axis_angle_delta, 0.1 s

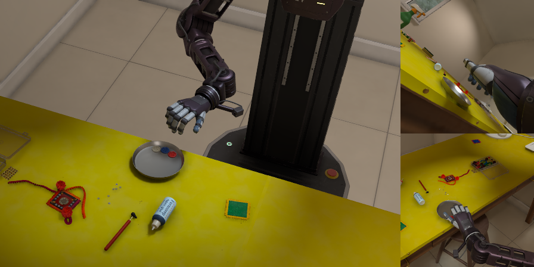R 509 -195 34, 72 -25 -65, 63 -14 76, 0, tips 54 81 67, 19 67 88, 4 71 93, -11 66 89, -26 58 76. Camera 1629 145 1128, -71 -18 -68, -32 94 8

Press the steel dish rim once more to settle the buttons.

position: 0.3 0.0 -2.5; rotation: 0.48 0.82 -0.32 0.1; thumb: 0.0 0.0 0.0; index: 0.0 0.0 0.0; middle: 0.0 0.0 0.0; ring: 0.0 0.0 0.0; little: 0.0 0.0 0.0
